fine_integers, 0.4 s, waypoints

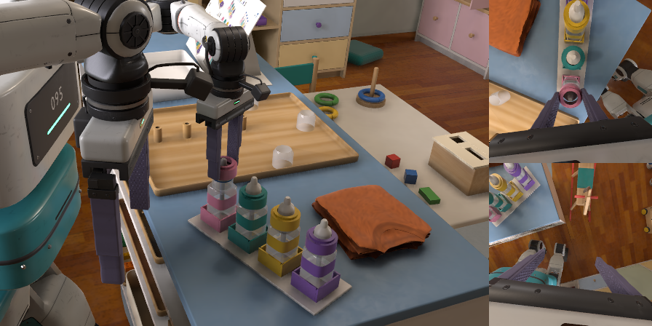R 301 -219 323, 0 0 -100, 0 -100 0, 128. L 381 238 145, -1 1 -100, -51 -86 0, 54. Base. Camera 452 -757 760, -2 85 -52, 100 6 5
30136,-21878,32296,-31404,2,-14,12800,38112,23815,14469,-30272,8269,118,5351,0,0,0

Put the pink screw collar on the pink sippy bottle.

30137,-21882,32290,-31400,5,-9,12800,38105,23819,13326,-30276,8275,102,4354,9,0,0
